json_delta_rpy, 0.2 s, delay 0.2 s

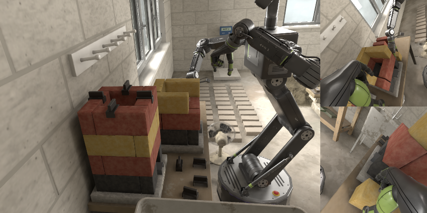R 427 -49 90, 0 2 -100, 17 99 2, 44, tips 15 6 125, 15 87 126, 6 43 74, -10 40 66, -21 39 60. L 361 299 459, 0 0 -100, -58 82 0, 44, tips 15 -7 124, 15 -87 126, 6 -43 74, -10 -40 66, -21 -39 59. Base. Camera 658 1339 813, 0 -90 -44, -100 4 -7

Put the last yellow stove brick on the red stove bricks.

{"right": {"grip": 0.39}}
